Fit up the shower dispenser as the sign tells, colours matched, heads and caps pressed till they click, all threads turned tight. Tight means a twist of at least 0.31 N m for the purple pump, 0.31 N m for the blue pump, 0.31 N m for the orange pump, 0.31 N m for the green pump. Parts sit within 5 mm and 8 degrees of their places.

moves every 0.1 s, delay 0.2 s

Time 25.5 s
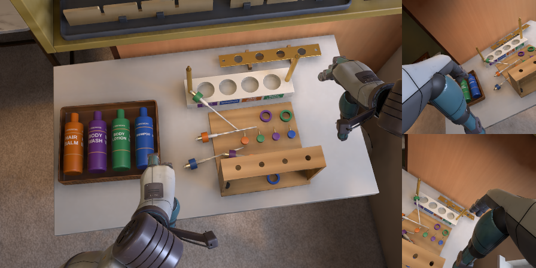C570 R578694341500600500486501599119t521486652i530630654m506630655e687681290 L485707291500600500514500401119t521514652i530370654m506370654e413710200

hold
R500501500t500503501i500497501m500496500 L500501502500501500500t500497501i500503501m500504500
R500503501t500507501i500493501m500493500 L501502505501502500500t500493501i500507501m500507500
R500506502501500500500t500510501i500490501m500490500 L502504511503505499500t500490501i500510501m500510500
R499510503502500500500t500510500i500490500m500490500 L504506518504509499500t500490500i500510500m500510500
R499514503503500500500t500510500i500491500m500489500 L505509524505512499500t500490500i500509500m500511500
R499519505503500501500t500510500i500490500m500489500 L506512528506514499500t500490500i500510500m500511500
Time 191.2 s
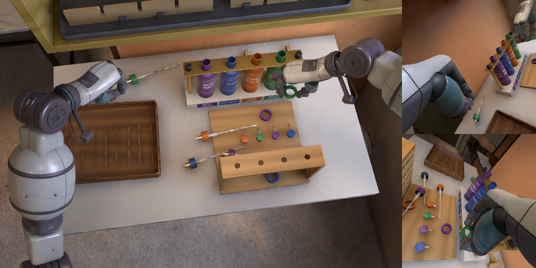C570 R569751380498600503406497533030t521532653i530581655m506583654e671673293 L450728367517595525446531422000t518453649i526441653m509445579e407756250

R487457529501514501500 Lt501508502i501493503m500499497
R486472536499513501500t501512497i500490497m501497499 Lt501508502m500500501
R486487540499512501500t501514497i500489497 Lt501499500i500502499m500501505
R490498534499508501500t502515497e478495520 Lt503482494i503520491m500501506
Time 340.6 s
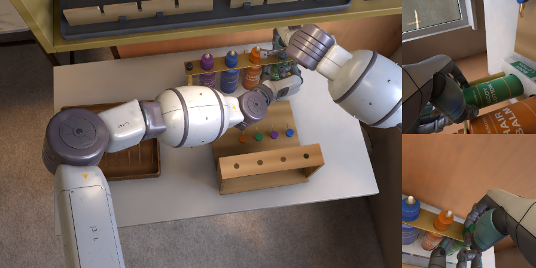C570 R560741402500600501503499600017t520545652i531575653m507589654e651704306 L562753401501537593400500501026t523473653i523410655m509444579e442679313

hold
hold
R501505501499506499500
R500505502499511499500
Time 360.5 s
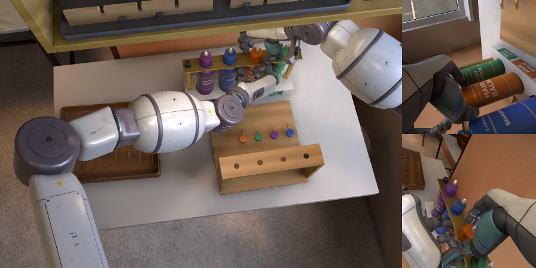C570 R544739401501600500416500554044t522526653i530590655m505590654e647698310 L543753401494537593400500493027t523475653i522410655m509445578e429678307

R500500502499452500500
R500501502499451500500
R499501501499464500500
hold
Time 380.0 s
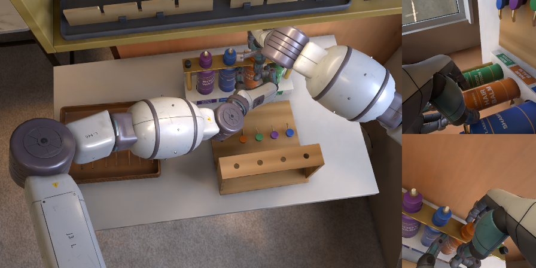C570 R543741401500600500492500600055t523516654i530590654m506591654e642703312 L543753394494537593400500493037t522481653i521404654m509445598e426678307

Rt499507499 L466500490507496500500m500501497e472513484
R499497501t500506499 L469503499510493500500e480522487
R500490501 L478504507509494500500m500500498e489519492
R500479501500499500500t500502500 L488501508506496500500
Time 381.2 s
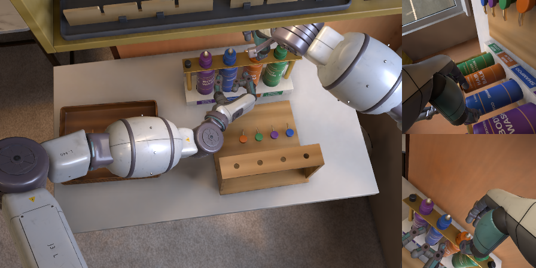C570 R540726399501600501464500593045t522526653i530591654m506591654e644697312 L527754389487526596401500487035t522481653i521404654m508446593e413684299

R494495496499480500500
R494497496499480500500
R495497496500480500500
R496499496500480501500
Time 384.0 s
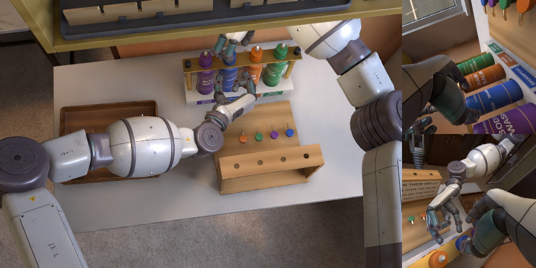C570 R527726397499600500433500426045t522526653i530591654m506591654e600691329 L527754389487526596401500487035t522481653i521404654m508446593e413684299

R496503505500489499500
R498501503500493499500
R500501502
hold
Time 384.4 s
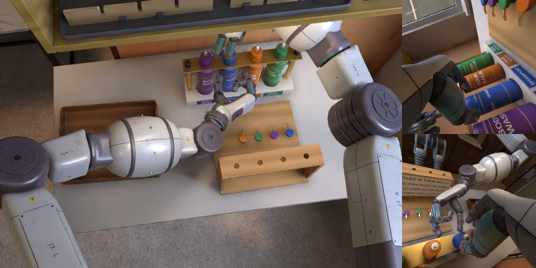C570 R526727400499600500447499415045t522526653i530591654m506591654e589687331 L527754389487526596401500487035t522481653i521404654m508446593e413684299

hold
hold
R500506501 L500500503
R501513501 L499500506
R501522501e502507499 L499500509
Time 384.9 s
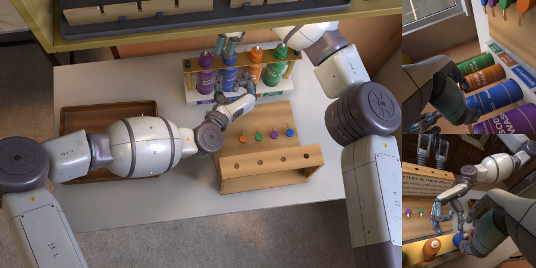C570 R526728400500600500447500415045t522526653i530591654m506591654e588687331 L527754389487526596401500487035t522481653i521404654m508446593e413684299

R501524501 L499501510
R500521501 L499500510
R500515500 L499500508
R500508500 L499499505
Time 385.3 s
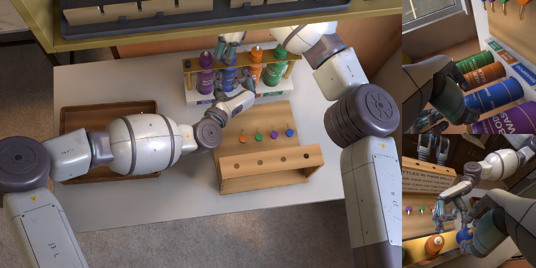C570 R526735400500600500447500415045t522526653i530591654m506591654e589689331 L527754392487526596401500487035t522481653i521404654m508446593e414684299

hold
hold
hold
hold
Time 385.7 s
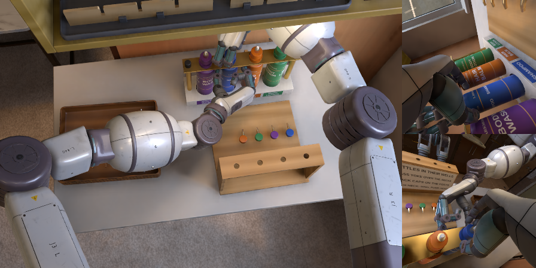C570 R526739400500600500447500415045t522526653i530591654m506591654e589691330 L526754394487526596401500487035t522481653i521404654m508446593e414684299

R498500500t500503500i500497500m500497500
R496500500t500504500i500496500m500496500
Rt500504500i500496500m500496500 L498500503
Rt500504500i500496500m500496500 L497500506
Rt500503500i500496500m500496500 L496500508
Rt500503500i500496500m500496500 L497500509
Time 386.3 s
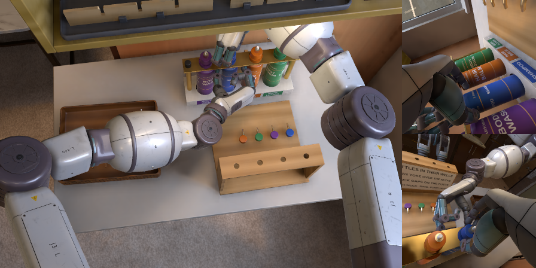C570 R525739400500600500447500415036t522529653i530586654m506587654e588691330 L526754395487526596401500487035t522481653i521404654m508446593e414684299

Rt499504500i500496500m500496500 L497500510e503497502
Ri500496500m500496500 L498500509e503497502
Rt500499500i500501500m500496500
Ri500501500m500499500 L499500503
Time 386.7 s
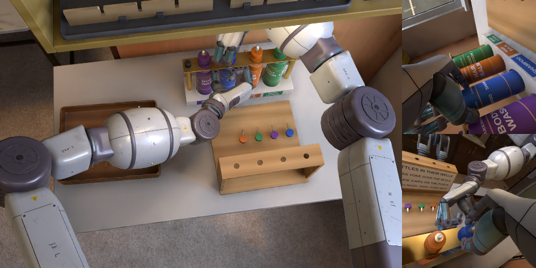C570 R525739400500600500447500415029t522533653i530582655m506582654e588691330 L525754398487526596401500487035t522480653i521404654m508446593e414684299

Rt501514497i500491498m500497499 Lt499502500i500498500
Rt502526492i500483495m500494497
Rt502523494i500485496 Lt499503500
Rt502525492i499484495m500493497 Lt499497500i500503500
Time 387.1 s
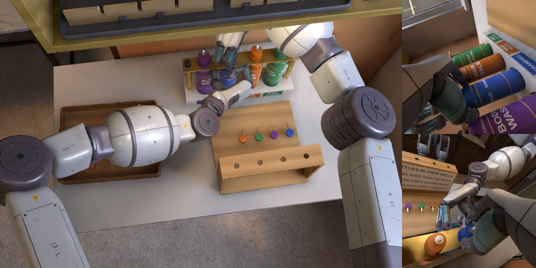C570 R525739400500600500447500415027t522533653i530581654m506580654e588691330 L524754399487526596401500487033t522478653i521405654m508446593e415684300

Lt499495500i500504500
Lt499500500i500504500
Lt500499500i500501500
Lt501486497i502513498m500500498
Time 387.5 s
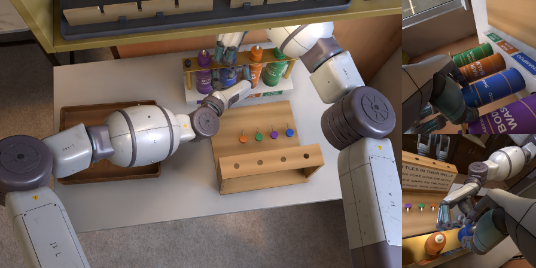C570 R525739400500600500447500415024t521536653i530580654m505580654e588691330 L524754400487526596401500487030t521477653i522407654m508446593e415684300

Lt502471493i504526494m500501496
Lt503462489i505535490
Lm500500496
Lt503463489i506536489m500500496
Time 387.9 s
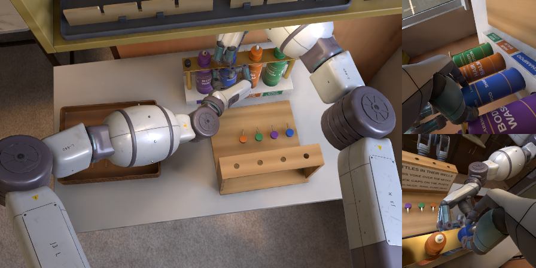C570 R525739400500600500447500415024t521536653i530580654m505580654e588691330 L524754400487526596401500487028t522475653i522409654m508446591e415684300

Lm500500496
Lm500500496
hold
Lm500500496
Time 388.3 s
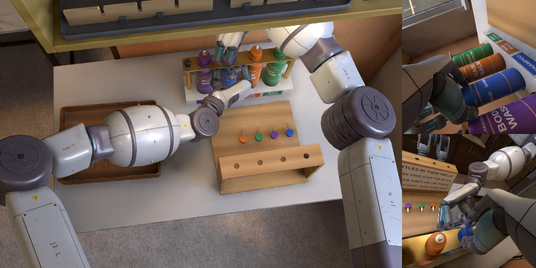C570 R525739400500600500447500415024t521536653i530580654m505580654e588691330 L524754400487526596401500487027t522475653i522409654m508446586e415684300

R500500500500503500500
R500500500500521500500 Lm500500496
R501501499500542500500
R503501499501554501500t502525492i499482494m501492497e573526484 Lm500499498
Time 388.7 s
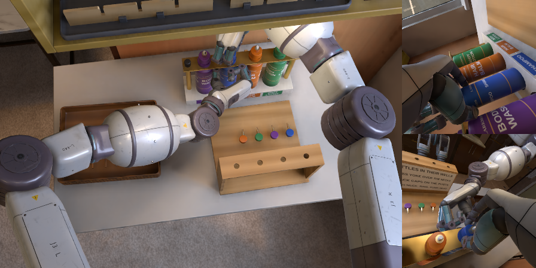C570 R525739400500600500444500417024t521536653i530580654m505580654e591693330 L524754400487526596401500487027t522475653i522409654m508446581e415684300

R503501498501556502500t503529490i499480493m501491496
R501500498501554502500t503532488i499478492m501489496
R499501498500551502500t504534488i500477492e555513479
R498500499501548502500
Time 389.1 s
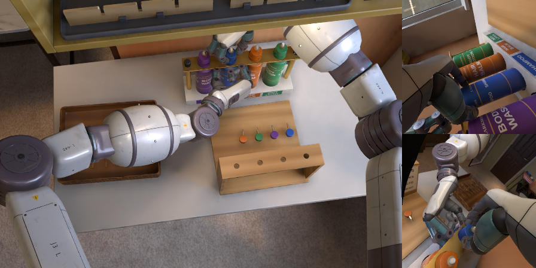C570 R526739400502600500406502466024t521536653i529580654m506580654e612700325 L525753400488526596401500487027t522474653i522409654m508445579e415684300

R499500499501545502500
R500501499501543502500
R500501499501542502500e518505491
R499501499501542501500
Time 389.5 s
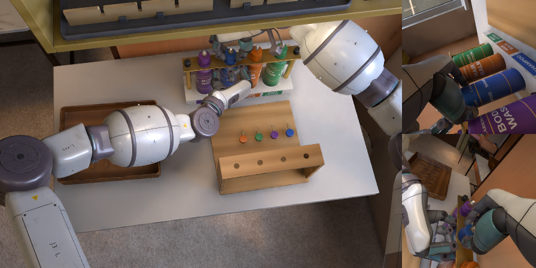C570 R525739399501600500408501539023t521536653i531580654m506580654e632703317 L524754400487526596401500487027t521474653i522409654m508445579e415684300

R498501499501543500500
R498501500500545500500
R498501501500547500500
R498501501501550500500e473503511
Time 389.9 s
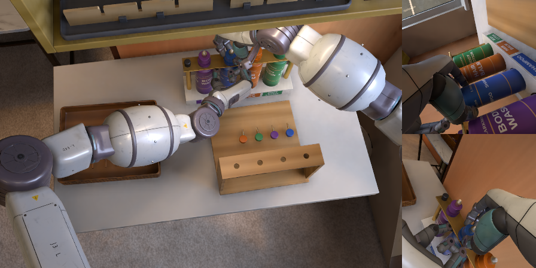C570 R525739399500600500445500583023t520536653i531580654m506580654e634705316 L524754399487526596401500487027t521474653i522409654m508445579e415684300

R498501501501554499500
R498501501500556499500
R497501500500553499500e448503516
R498501500500535498500
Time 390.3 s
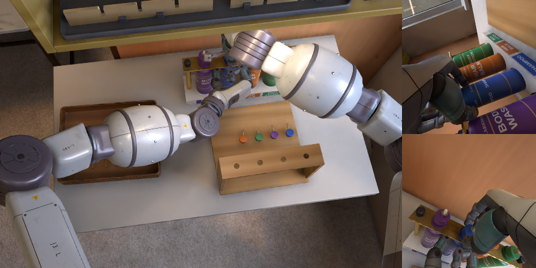C570 R524740399499600500503500600023t521536653i531580654m506580654e625706319 L524754399487526596401500487027t521474653i522409654m508445579e415684300

hold
R501501499500503498500
hold
hold
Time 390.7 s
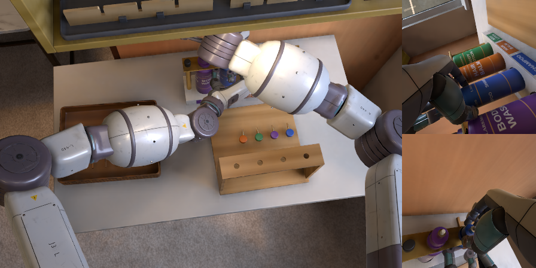C570 R523740400499600500551500586023t521537653i531580654m506580654e611707323 L524754399487526596401500487027t522475653i522409654m508445579e415684300

R499500500t502517495i499488496m500494498
Rt500499500i500499500m500499500
Ri500501500m500501500
hold
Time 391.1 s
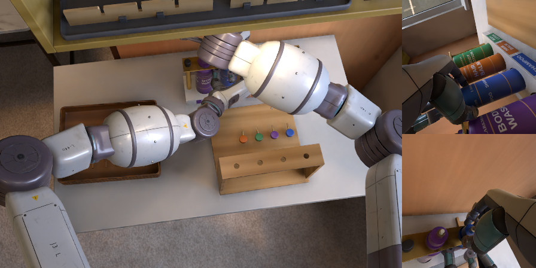C570 R524739400500600500551500586024t521536653i531580654m506581654e611707324 L524754399487526596401500487027t522474653i522409654m508445579e415684300

R500500499t500500499i500500499m500501500
R500500500500497500500t500499500i500500499
R500500500500480500500t500495500i500504500m500504500
R501500499500461500500t500492500i499508500m500509499
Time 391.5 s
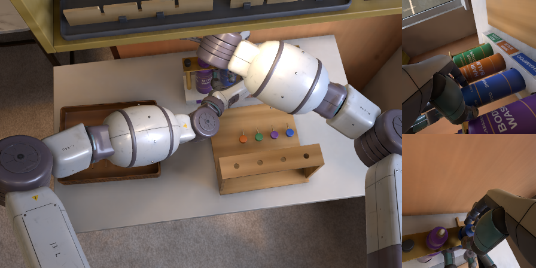C570 R524739400500600500551500586028t520534652i531583654m506583655e611707323 L524754400487526596401500487027t522475653i522409654m508445579e415684300

R503499499500450500500t501492500i498509500m501510499e548495486
R504499499500447501500i499504500m500504500
R503499500500448501500
R501500500500450501500i500498500e530490489
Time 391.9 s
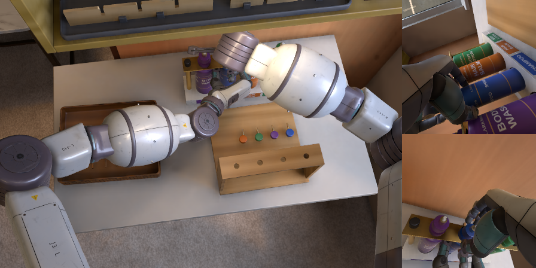C570 R524739399501600500500500600045t521526653i530592654m506592654e627705319 L524754400487526596401500487027t521474653i522409654m508445579e415684300

R501499500500453501500i500499500m500499500
R502499501499456501500e511490497
R502500501499457502500
R502499502499458501500
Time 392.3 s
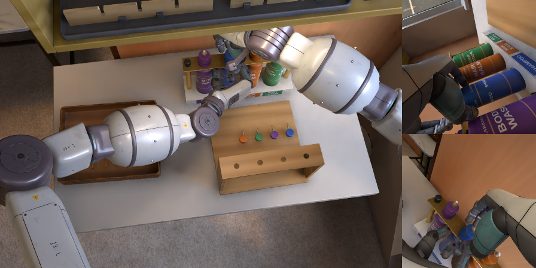C570 R524739399502600501437501578045t521525653i530591654m506591654e635702316 L524754400487526596401500487027t521474653i522409654m508445579e415684300

R502500502499458501500
R501500502499457501500 Lt505463489
R500500502499455501500
R500500502499453500500
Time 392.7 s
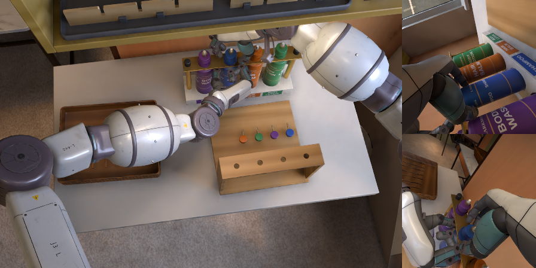C570 R525739399501600500407501537045t521525653i530591654m506591654e632702317 L524754400487526596401500487027t521474653i522409654m508445579e415684300

R500500502500450499500e447487521
R499500501500461499500
R499499500499480500500
R501499500499494499500
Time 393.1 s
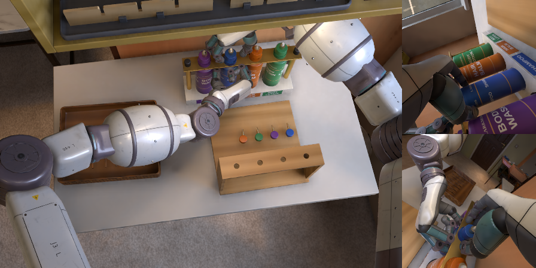C570 R525740400499600501406500465045t521525653i530590654m506591654e612699325 L524754400487526596401500487027t522474653i522409654m508445579e415684300

hold
hold
hold
Rt500499500
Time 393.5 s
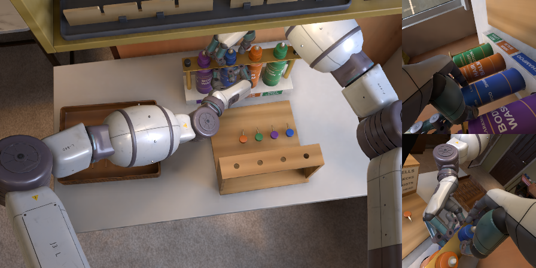C570 R526739400500600500410500456045t521525653i530591654m506590654e610699326 L524754400487526596401500487027t522474653i522409654m508445579e415684300

Rt500502500i500497500m500497500
Rt500504500i500496500m500496500
R501500501i500496500m500496500
Rt500503500i500496500m500496500
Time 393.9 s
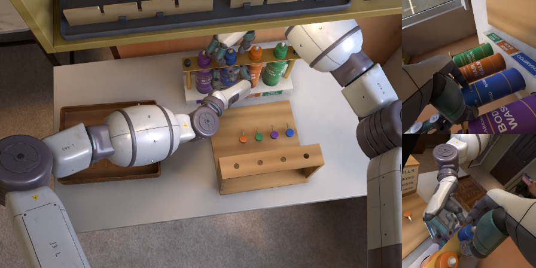C570 R525739400500600500410500456043t521526653i530589654m506589654e610699326 L524754400487526596401500487027t522474653i522409654m508445579e415684300

Rt500503500i500496500m500496500
Ri500496500m500496500
Rt500503500i500496500m500496500
R500501500500504500500t500503500i500501500m500496500
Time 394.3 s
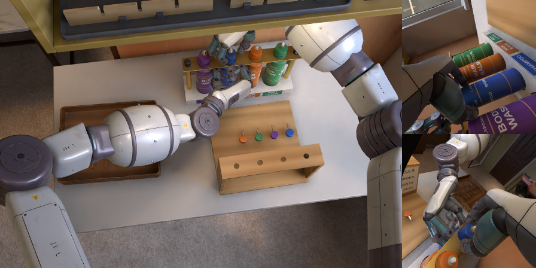C570 R526739400500600500410500456034t522529653i530585654m506584654e609699326 L524754400487526596401500487027t522474653i522409654m508445579e415684300

R500501500500521500500t500503500m500501500
R501501499500539500500t500503500m500501500e545509485
R501501498500547501500t500503500
R501500498501547501500t500503500
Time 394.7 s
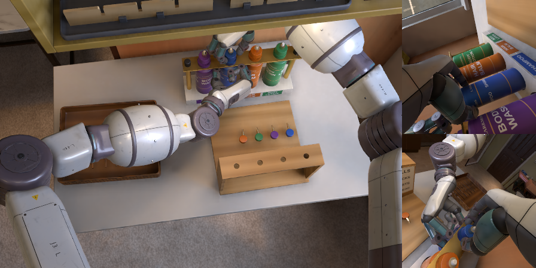C570 R525739400501600500406501466030t522533653i530584655m506582654e613700325 L524754400487526596401500487027t522474653i522409654m508445579e415684300

R499500499501545501500t500503500
R498501499501543501500t500507499i500494499m500496499
R498501499501542501500t502520494i500485496m500492497e520503490
R499501499501542501500t503532488i499477493m501487495
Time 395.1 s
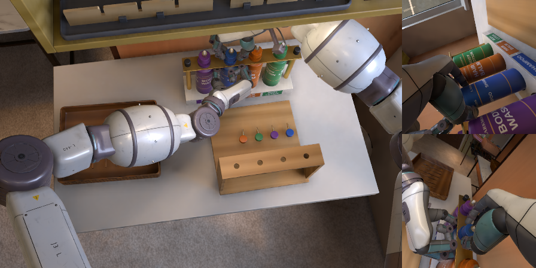C570 R525740400501600500407501536028t522536653i530585655m506583655e632701317 L525754400487526596401500487027t522474653i522409654m508445579e415684300

R499501499501543501500t503533487
R499500500501544501500t503533487i499478492m501486495
R498500501501545500500
R498500501500548500500e476502510
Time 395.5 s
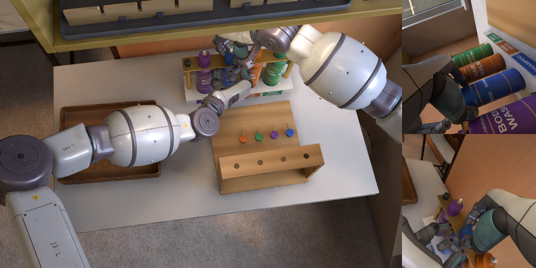C570 R525740399500600499436501577023t522538652i530582654m506582654e635702316 L524754400487526596401500487027t522474653i522409654m508445579e415684300

R497501501500550499500
R498500501500552499500
R498501501500552499500e450503517
R499501501501542498500
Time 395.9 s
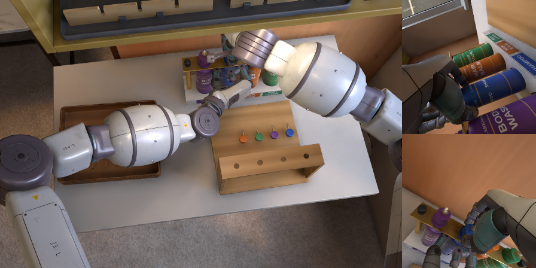C570 R524740400499600499506501600023t522538652i531581654m506582654e622705321 L524754400487526596401500487027t521474653i522409654m508445579e415684300

R499500500500522498500
R500500499500507498500
Rt503530489i499480494m501488496
Rt502527490i499483494m501489496
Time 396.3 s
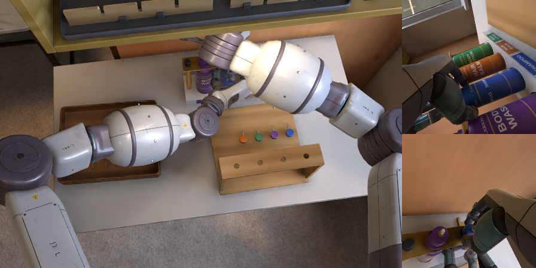C570 R524740400499600500551501586023t522538652i531581654m506582654e612705324 L524754400487526596401500487027t521474653i522409654m508445579e415684300

Rt502522493i499485496m500490497
hold
Rt501512497i499492498m500495498
R500500500t500501500i500499500m501500500
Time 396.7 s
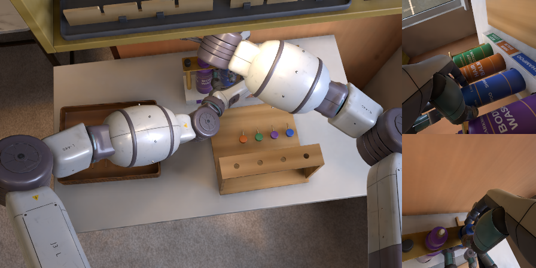C570 R524740400500600500551500586023t522538653i531582654m505582654e611705324 L524754400487526596401500487027t521474653i522409654m508445579e415684300

R500499500t500500499i500501500m501501500
Rt500500499
Ri500500499m500501500
Rt500499500i500501499
R500500500500489500500t500496500i500505499m500505499
R501500500500470500500t499489500i499509500m500509499e532496492
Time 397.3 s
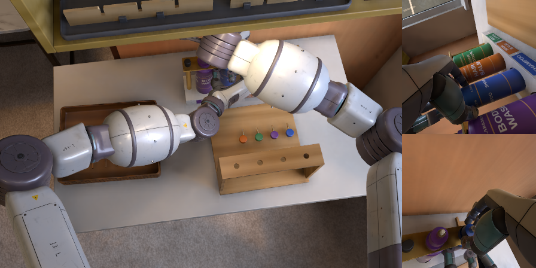C570 R524740400500600500551500586028t522536652i531584654m506584655e611705324 L524754400487526596401500487027t521474653i522409654m508445579e415684300

R503500499500454500500t499491501i499508501
R504499498500448501500i499503501m500502500
R503500498499448501500i500499501e542496484
R502500500500450501500i500497500e534490487
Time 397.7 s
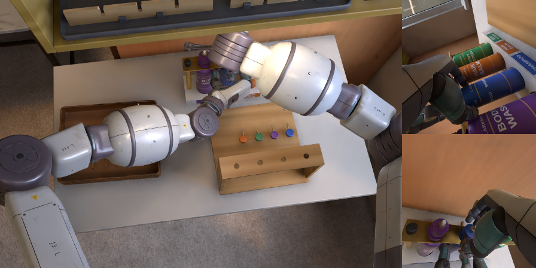C570 R524740400501600500509500600046t521526653i530593654m506592654e625704320 L524754400487526596401500487027t522474653i522409654m508445579e415684300

R501499501500452501500i500498500e526487491
R501500501500456502500
R502501500499458502500
R503500501499460501500
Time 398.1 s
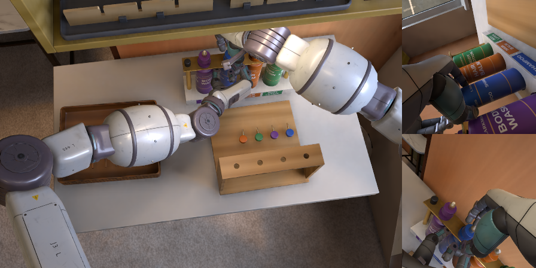C570 R524740399502600500451501587045t521525653i530591655m506591654e634700317 L524753400487526596401500487027t522474653i522409654m508445579e415684300

R502500502499460501500
R501500502499459501500
R500501501499457501500
R500500501499455500500e464497515
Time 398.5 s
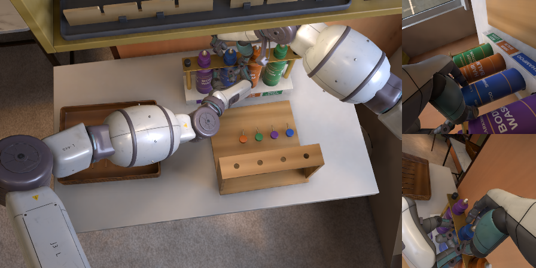C570 R525740399501600500409500540045t521525653i530590655m506591654e632701318 L524754400487526596401500487027t522474653i522409654m508445579e415684300

R500501501499452500500
R500500502499451500500
R499501501499464500500
R499499501500483499500
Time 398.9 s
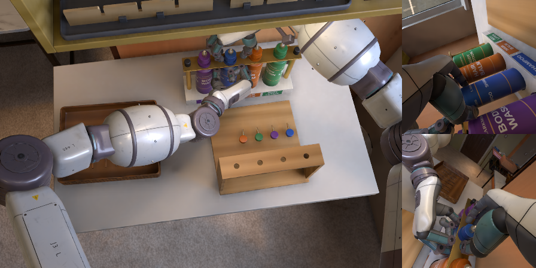C570 R526739400500600501401500487045t521525653i530590655m506591654e621700322 L524753400487526596401500487027t522474653i522409654m508445579e415684300

hold
hold
hold
hold
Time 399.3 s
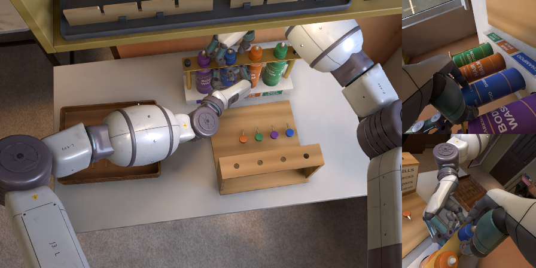C570 R525740400500600501410500456045t521525653i530590655m506591654e610698326 L524754400487526596401500487027t522474653i522409654m508445579e415684300

Rt500501500i500499500
Rt500505500i500495500m500496501
R500500499i500495500
Rt500505500i500494500m500495500
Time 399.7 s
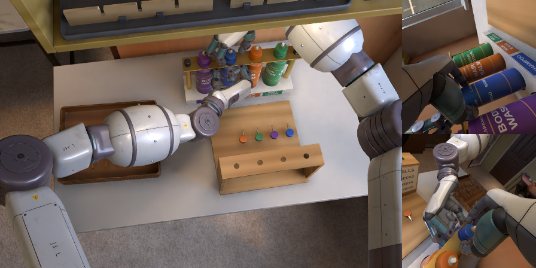C570 R525740400500600500410500456044t521526653i530590655m506591654e610698326 L524754400487526596401500487027t522474653i522409654m508445579e415684300

Rt500504500i500494500m500494500
Rt500504500i500494500m500494500
Rt500504500i500499500m500495500
Rt500504500m500494500
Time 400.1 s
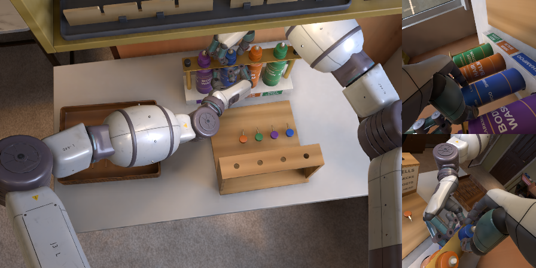C570 R525739400500600500410500456031t521532653i530583655m506584655e610698326 L524754400487526596401500487027t522474653i522409654m508445579e415684300

Rt500503499i500495499m500498499
Rt501516495i500485496m500494497
Rt502526492i499480494m501491496
Ri499482494
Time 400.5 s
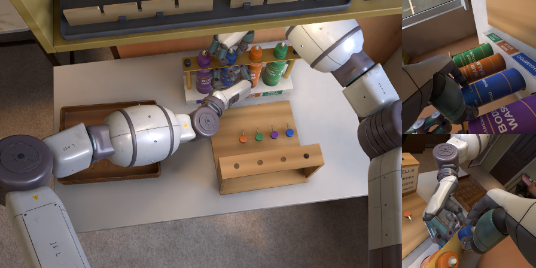C570 R525740400500600500410500456025t521535653i530580655m506581655e610698326 L524754400487526596401500487027t522474653i522409654m508445579e415684300

Ri499482494m501491496
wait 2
Rt503525492m500491497
R500500500500501500500
R500500500500516500500e520502494
R500501500500536500500
R501501499500547500500t503526492i499481494m501490497
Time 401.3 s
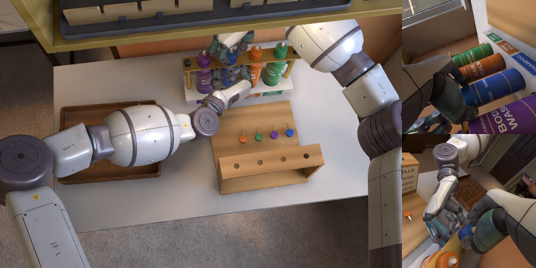C570 R525740400500600500409500458024t521536653i530579655m505580654e612698325 L524754400487526596401500487027t522474653i522409654m508445579e415684300

R501501498500548501500t503530490i499479493m501489496e548505482
R500501499501545501500t504533487i499476491m501488495
R499501499501543501500t504535487i499476491m501487495
R499501499501541501500e521504489
